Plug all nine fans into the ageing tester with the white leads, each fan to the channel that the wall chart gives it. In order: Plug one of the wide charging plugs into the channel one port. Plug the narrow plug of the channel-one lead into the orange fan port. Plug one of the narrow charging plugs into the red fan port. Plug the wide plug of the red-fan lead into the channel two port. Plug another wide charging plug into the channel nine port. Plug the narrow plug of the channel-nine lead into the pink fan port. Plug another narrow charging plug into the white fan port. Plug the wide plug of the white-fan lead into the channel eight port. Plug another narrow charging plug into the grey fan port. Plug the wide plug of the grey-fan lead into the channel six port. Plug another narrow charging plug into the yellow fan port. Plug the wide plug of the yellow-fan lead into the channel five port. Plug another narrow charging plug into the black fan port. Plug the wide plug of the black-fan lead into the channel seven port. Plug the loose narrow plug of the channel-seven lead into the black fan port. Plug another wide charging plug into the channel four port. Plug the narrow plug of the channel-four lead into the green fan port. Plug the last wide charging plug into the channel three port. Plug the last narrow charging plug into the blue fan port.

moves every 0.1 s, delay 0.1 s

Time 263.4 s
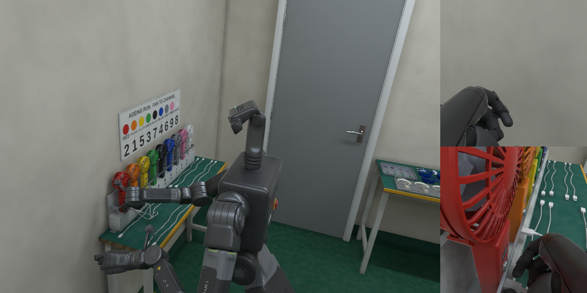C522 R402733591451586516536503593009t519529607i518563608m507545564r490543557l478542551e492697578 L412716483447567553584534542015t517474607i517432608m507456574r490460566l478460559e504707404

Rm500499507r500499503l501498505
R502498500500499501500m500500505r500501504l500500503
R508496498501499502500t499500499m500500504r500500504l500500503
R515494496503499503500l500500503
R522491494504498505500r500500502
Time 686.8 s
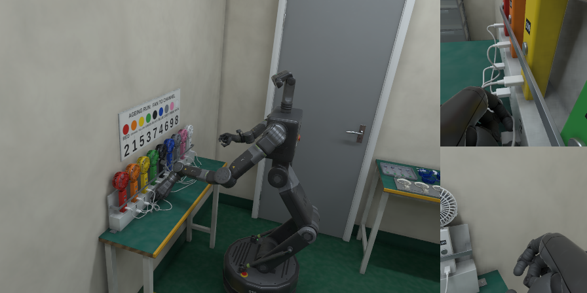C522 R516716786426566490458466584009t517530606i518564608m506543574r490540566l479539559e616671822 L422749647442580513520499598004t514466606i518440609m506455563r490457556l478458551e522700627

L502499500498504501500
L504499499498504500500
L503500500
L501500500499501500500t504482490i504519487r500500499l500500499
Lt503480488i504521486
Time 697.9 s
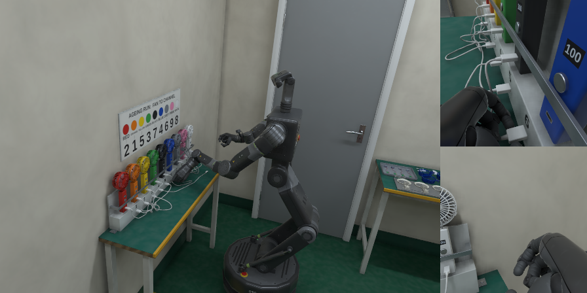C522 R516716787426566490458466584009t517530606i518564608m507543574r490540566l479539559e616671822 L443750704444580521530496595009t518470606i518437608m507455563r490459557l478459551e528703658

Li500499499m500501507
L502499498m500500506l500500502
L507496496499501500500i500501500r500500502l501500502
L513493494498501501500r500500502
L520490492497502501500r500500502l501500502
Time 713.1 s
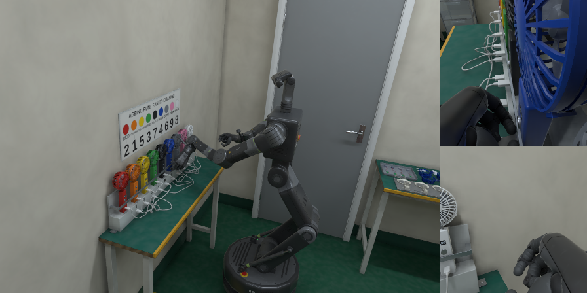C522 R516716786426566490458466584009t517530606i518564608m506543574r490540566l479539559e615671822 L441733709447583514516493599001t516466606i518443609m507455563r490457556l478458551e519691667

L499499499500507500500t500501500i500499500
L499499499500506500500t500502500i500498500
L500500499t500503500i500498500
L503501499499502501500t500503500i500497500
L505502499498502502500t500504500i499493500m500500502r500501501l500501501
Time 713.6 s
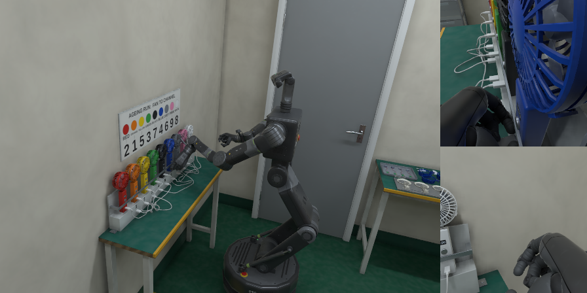C522 R516716787426566490458466584009t517530606i518564608m507543574r490540566l479539559e615671822 L440733709448583519523493597004t516467606i518442609m507455563r490457556l478458551e520693663

L508503499497503503500t501502500i499495499m500501506r500500503
L509504499497504504500t501500500r500502506l501502505
L508504499497504504500t501499500i500500499m500500506r500501503l501501504
L506503500498503504500t501499500m500500506r500503504
L504501500r500502504l500500502
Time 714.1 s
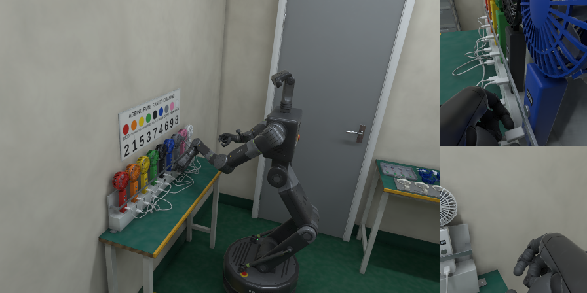C522 R516716787426566490458466584009t517530606i518564608m506543574r490540566l479539559e615671822 L443735709445581518528499596008t517470606i518436608m507456569r490459561l478461555e522696661

hold
Ll500500502
Lr500499501l501500502
Lr500499501
hold
Ll500500501
L500498499
hold
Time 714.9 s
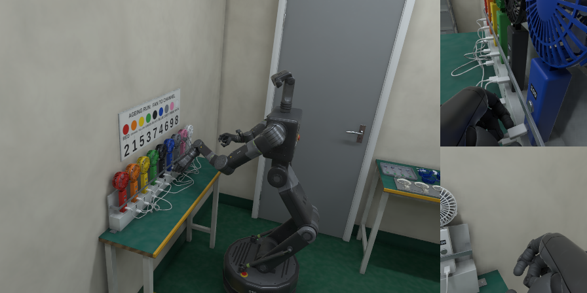C522 R516716787426566490458466584009t517530606i518564608m507543574r490540566l479539559e615671822 L444735709443580518530500596008t517469606i518436608m507456573r490460566l479461559e522697660

hold
hold
L501500497501496505500t500495500i500505500
L501500496503493509500
L501501497502494508500i501505500
Lt500501500
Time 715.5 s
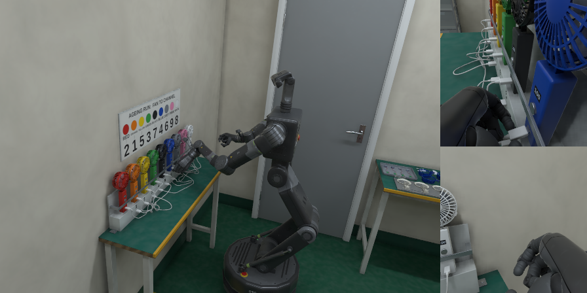C522 R516716787426566490458466584009t517530606i518564608m506543574r490540566l479539559e615671822 L444735709438577516525500597003t517466607i518440608m507456574r490460566l478461559e523698660

Lt501496496i501507496m500500499r500500499l501500499
L500499498500500499500t502487492i503514492m500500497r500500497l501500497
L499497497499504495500t503481489i504518488
L499496497498507491500m500500497r500500497l501500497
L497496498501505492500i504518489m500500497r500500497l500500498
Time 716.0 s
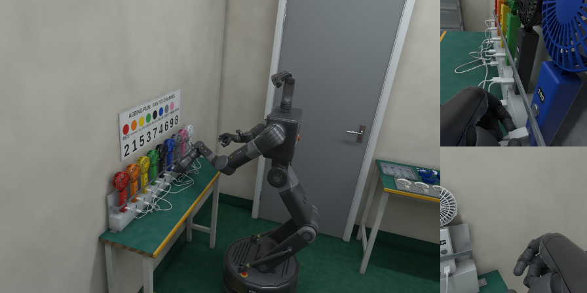C522 R516716787426566490458466584009t517530606i518564608m506543574r490540566l479539559e615671822 L444735708437576516524500597001t518465605i518442607m507456571r490460563l479461557e523698660

L496497500505500495500m500500497l500500498
L494498501507496497500t503482489i504518488m500500497r500500497l500500498
L494498502507496498500m500500497l500499498
L494497502505497499500m500500497r500499497l500499498
hold
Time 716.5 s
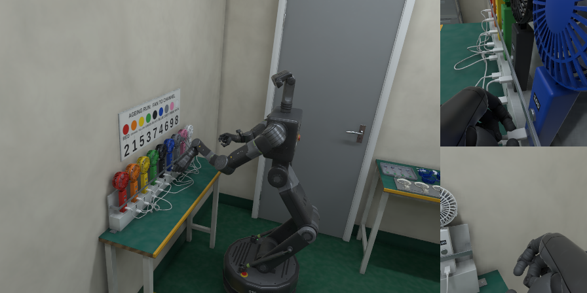C522 R516716786426566490458466584009t517530606i518564608m506543574r490540566l479539559e615671822 L443735708445581521524492597000t516464605i518443607m507456566r490460559l479460553e522697660

Lm500499498l500499498
Lt505483490m500499498r500499499
hold
hold
L493497501500499499500r499499499
L492497502500497499500
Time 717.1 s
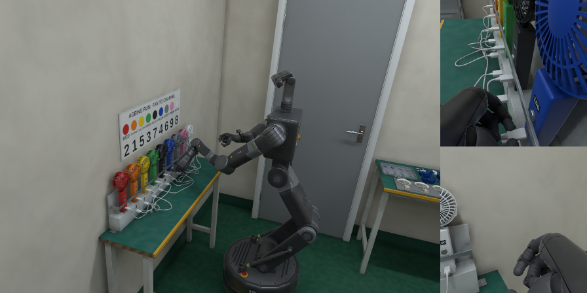C522 R516716786426566490458466584009t517530606i518564608m507543574r490540566l479539559e615671822 L443735709445581522523490597000t515464605i518443607m507455563r490458557l478459551e522697660

L492496503500497498500
L493497502500497499500
hold
L494497501501500500500
hold
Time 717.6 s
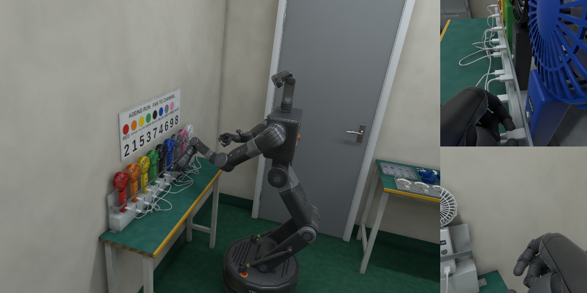C522 R516716786426566490458466584009t517530606i518564608m506543574r490540566l479539559e615671822 L443735709446582519519489598000t515464605i518443607m507455563r490458556l478459551e521695664

hold
L497497500499502501500
L499497500498504501500
L502498499498505501500
L504498498498505501500
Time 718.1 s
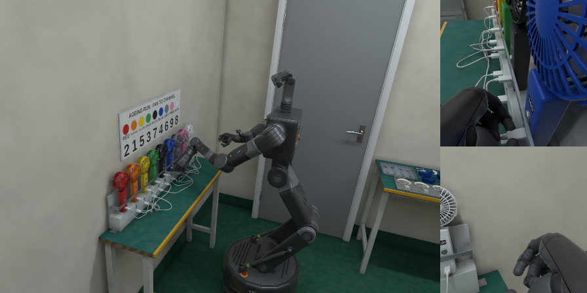C522 R516716786426566490458466584009t517530606i518564608m507543574r490540566l479539559e615671822 L443735709447582520522491597000t516464605i519443607m507455563r490458556l478459551e522696662

L503498499t504482489i504518488r500499499
L501498500
hold
hold
hold
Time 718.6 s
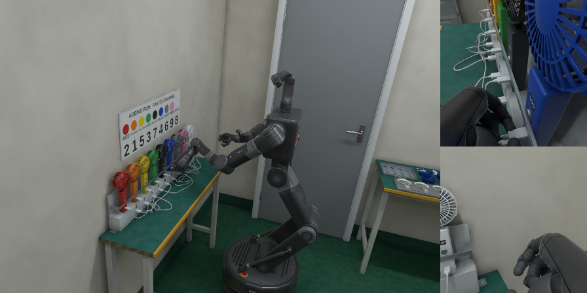C522 R516716787426566490458466584009t517530606i518564608m506543574r490540566l479539559e615671822 L443735709447582520526493596000t517464605i519443607m507455563r490457556l478459551e522697661

Lt502486492i503514492
Lt501495498i501505498
Lt500501500i500499500
Lt500502500
Lt500502500i500499499
Lt500502500i500499499
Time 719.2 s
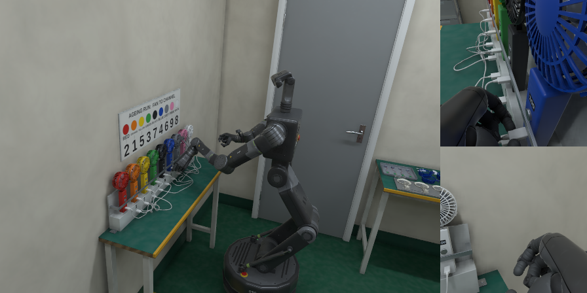C522 R516716787426566490458466584009t517530606i518564608m506543574r490540566l479539559e615671822 L443734709447582521526492596003t517466606i518441608m507455563r490457556l478459551e522697661

Lt500504500i499496499m500500502r500501501l500501501
Li499495500m500501506r500501502l501502503
Lr500502506l501502505
Lt501501501i500499501m499500506r500501504
L501499498500501501500m499500506
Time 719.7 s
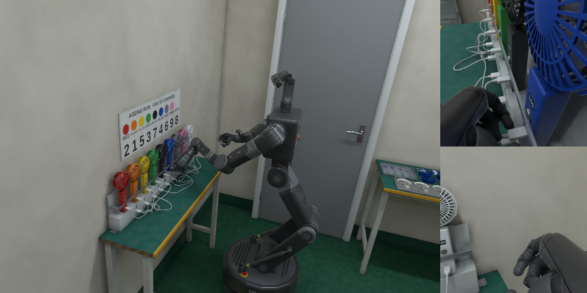C522 R516716787426566490458466584009t517530606i518564608m506543574r490540566l479539559e615671822 L443734709447582521526492596009t517470606i518435607m507456568r490459559l479461554e522697661

L506497496499502501500i500501500r500502503l500500502
L513494494498503502500m500500502r500502503e501506486
L521490491496504503500m500500501r500501503l500500502
L525488490495505504500
L526488490496510502500r500499501l501500502
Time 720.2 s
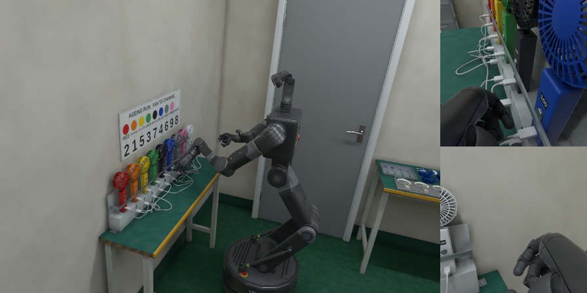C522 R516716787426566490458466584009t517530606i518564608m506543574r490540566l479539559e615671822 L448732707445581520530496595009t518470607i518435608m506456573r490461564l478461557e523699655

L525488490498514500500r500499501
L526488488498517498500r500499501
L526488487498519497500r500500501e503504461
L525489485498520497500r500500501e502501457
L522489481499519499500e503498455
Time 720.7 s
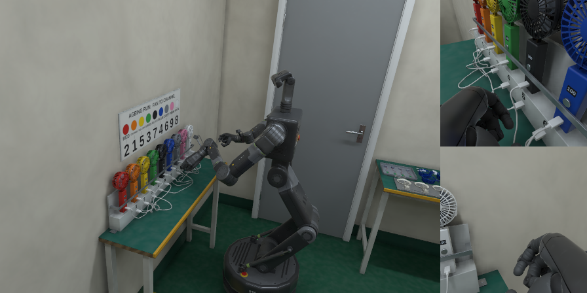C522 R516716786426566490458466584009t517530606i518564608m506543574r490540566l479539559e615671822 L461726702451582529552501585009t518470607i518435608m506457574r490460566l479461559e526704639

L520489476498517504500
L517490472498515509500
L514491467499515512500
L511491464499514514500
L510491462499514514500e518477438
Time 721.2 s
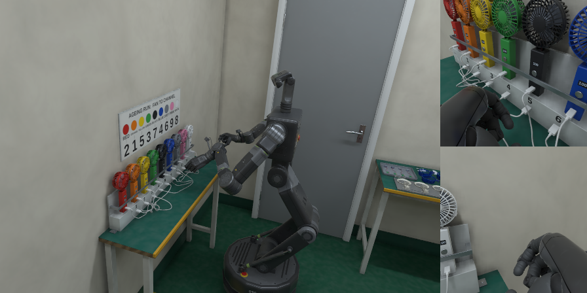C522 R516716787426566490458466584009t517530606i518564608m507543574r490540566l479539559e616671822 L471721691454579540574510566009t518470607i518435608m506457574r490460566l479461559e530702613

L510491463499514513500e519470439
L510491464499514513500e520465443
L510492467499513512500
L507494475499510509500
L504495484499507506500
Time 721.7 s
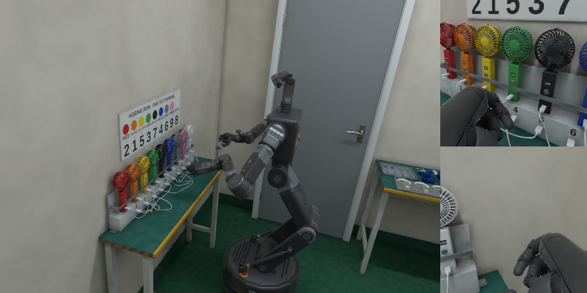C522 R516716786426566490458466584009t517530606i518564608m506543574r490540566l479539559e615671822 L476717672448568551584531545009t518470607i518435608m506457574r490460566l479461559e541685581

L501497492
hold
L500500500
hold
hold
hold
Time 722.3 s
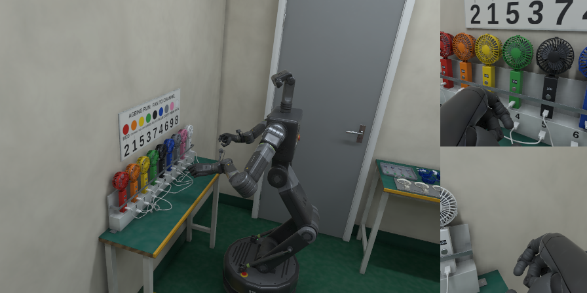C522 R516716786426566490458466584009t517530606i518564608m506543574r490540566l479539559e615671822 L477716669447567553584534541009t518470607i518435608m506457574r490460566l479461559e542682578

hold
L499500501
hold
L499500501
hold
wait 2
